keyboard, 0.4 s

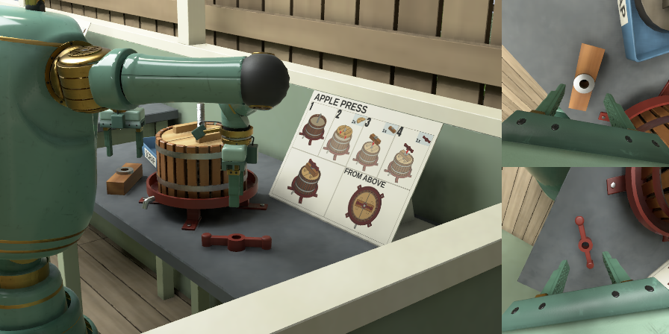R -31 540 1411, -1 100 -1, 10 1 99, 62. L -341 570 1815, 0 100 -1, 99 0 -15, 72. Base. Camera 1404, 0 32 95, 100 0 0

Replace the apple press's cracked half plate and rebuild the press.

R> f39
